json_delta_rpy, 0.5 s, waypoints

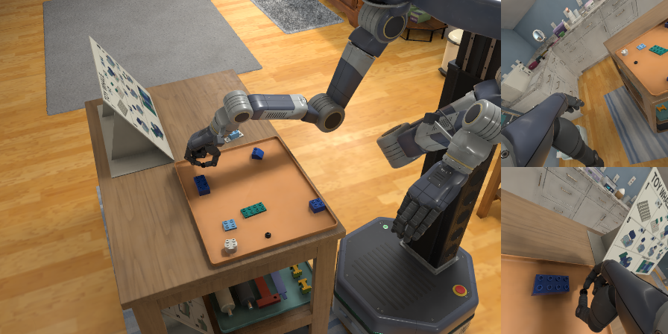R 607 -334 31, 0 0 -100, 71 -70 0, 3, tips 18 33 106, 19 59 108, 7 44 66, -10 40 59, -21 40 53. L 382 238 180, 0 0 -100, -100 0 0, 96, tips 15 12 123, 21 -106 124, 4 -106 125, -13 -107 122, -28 -104 102. Camera 1009 638 920, -38 -65 -65, -84 53 -5

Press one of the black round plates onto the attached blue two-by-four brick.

{"right": {"position": {"x": -9.7, "y": -9.8, "z": 11.6}, "rotation": {"roll": 0.0, "pitch": 0.1, "yaw": 0.0}, "grip": 0.00, "thumb": {"thumb_x": 0.2, "thumb_y": 3.1, "thumb_z": -1.5}, "index": {"index_x": 0.5, "index_y": -3.5, "index_z": -1.9}, "middle": {"middle_x": 0.0, "middle_y": 0.9, "middle_z": -0.5}, "ring": {"ring_x": -1.0, "ring_y": 2.2, "ring_z": -1.1}, "little": {"little_x": 0.2, "little_y": 0.4, "little_z": -0.3}}, "left": {"position": {"x": 0.2, "y": 0.1, "z": -0.1}, "thumb": {"thumb_x": -0.1, "thumb_y": 0.0, "thumb_z": 0.0}}}
